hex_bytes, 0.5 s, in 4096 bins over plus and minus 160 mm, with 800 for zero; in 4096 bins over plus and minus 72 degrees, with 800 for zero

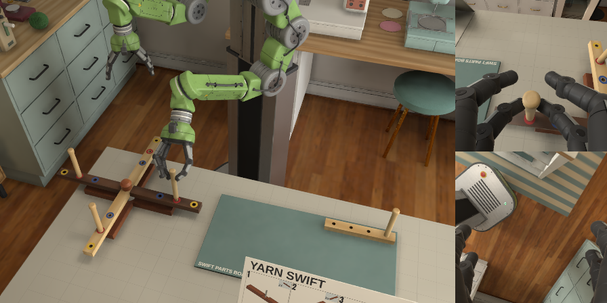R -345 926 1311, -1 100 -6, -99 -2 -17, 126, tips 18 -74 147, 18 74 147, -18 74 147, -18 -74 147. L -165 959 863, -15 63 -76, -98 0 20, 29, tips 18 22 147, 18 -22 147, -18 -13 148, -18 13 148. Base. Camera 1991, -1 71 71, 100 1 0

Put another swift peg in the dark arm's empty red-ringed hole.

8008008008008008000008008008008008008008008008008008008007B47F2835800800800C63800800800800800800800800800800800800800800800
